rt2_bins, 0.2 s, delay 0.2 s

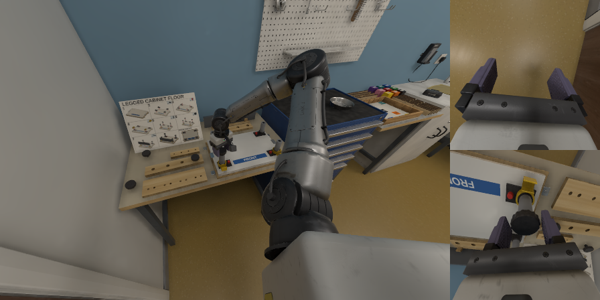R 230 -607 980, 0 0 -100, 71 70 0, 56. L 74 360 392, -31 44 -84, 93 31 -19, 94. Base. Head -85 44. Camera 167 -82 1491, 6 -72 -69, -100 -9 0

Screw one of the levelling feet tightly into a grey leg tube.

0 128 128 128 128 128 129 142 128 128 128 128 128 128 0 128 128 128 128 128
